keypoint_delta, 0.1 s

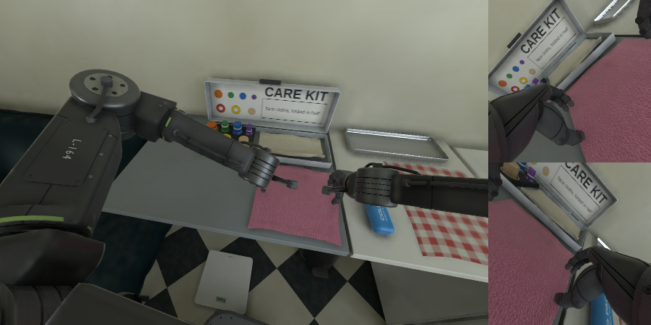R 262 463 320, 1 100 4, 21 -4 98, 44, tips 13 11 104, 20 67 105, 5 68 105, -9 34 56, -18 33 50. L 64 462 361, 1 100 3, -21 3 -98, 44, tips 12 -11 105, 20 -68 105, 5 -68 105, -8 -34 56, -18 -33 50. Base. Head 16 46. Camera 509, 0 72 69, 100 0 0

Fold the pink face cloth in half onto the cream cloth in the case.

R500509500t500500500i500500500m500500500r500500500l501500500 L500509500t500500500i500500500m500500500l501500499 B500500500 E499500
